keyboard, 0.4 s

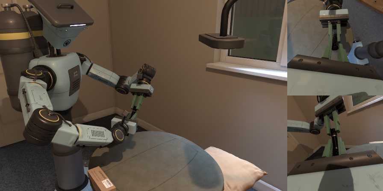R -68 455 1049, 33 -7 94, 94 13 -32, 17. L -53 425 1081, -32 71 -63, -86 6 51, 20. Camera 610, -1 32 95, 100 3 0

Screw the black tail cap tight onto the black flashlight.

R> x17 L> k16 e37 l33 x4
